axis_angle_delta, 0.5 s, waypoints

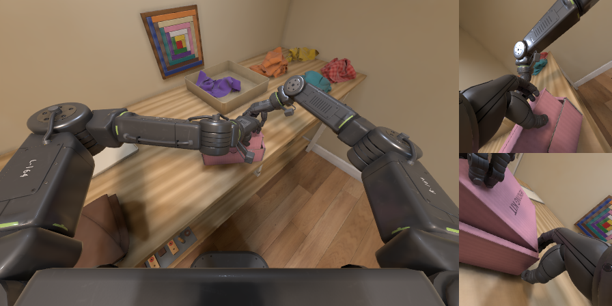R 609 -96 850, -6 19 -98, 22 96 17, 45, tips 13 11 105, 20 68 105, 6 68 105, -8 34 55, -18 33 50. L 473 -72 917, 30 -22 -93, -75 55 -38, 37, tips 13 -16 104, 19 -68 105, 6 -64 105, -8 -34 51, -18 -34 46. Base. Head 0 52. Camera 129 -1 1279, 61 0 -79, 0 -100 0

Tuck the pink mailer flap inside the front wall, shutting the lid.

right position: 0.0 0.0 0.0; gripper: 4.4; thumb: 0.0 0.0 0.0; index: 0.0 0.0 0.0; middle: -0.1 0.0 0.0; little: 0.0 0.0 0.0
left position: -0.8 -0.1 -2.9; rotation: 0.58 0.81 -0.01 6.9; gripper: 4.4; thumb: 0.0 0.5 0.0; index: 0.1 -0.1 -0.1; middle: 0.0 -0.5 0.0; ring: -0.1 0.0 0.5; little: 0.0 0.1 0.4
base: 0.0 0.0 0.0
